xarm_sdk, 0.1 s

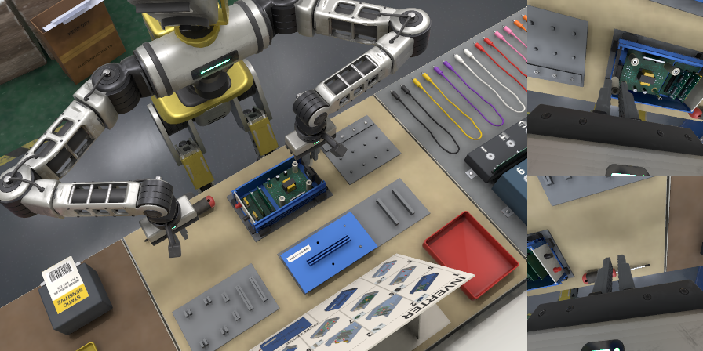R 368 -250 120, 0 0 -100, 5 -100 0, 11. L 338 117 103, 0 1 -100, 4 -100 -1, 13. Base. Camera 835 -209 1155, -43 17 -89, 48 87 -7
right.set_servo_cartesian([368.2, -249.9, 120.5, -180.0, -0.1, 2.7])
right.set_gripper_position(84)
left.set_servo_cartesian([338.2, 117.2, 103.4, -179.6, -0.2, 2.5])
left.set_gripper_position(99)
base.move(0.0, 0.0, 0.0)

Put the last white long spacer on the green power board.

right.set_servo_cartesian([368.3, -249.8, 120.0, -179.9, -0.1, 2.7])
left.set_servo_cartesian([328.6, 64.4, 103.4, -180.0, -0.1, 2.5])
left.set_gripper_position(0)
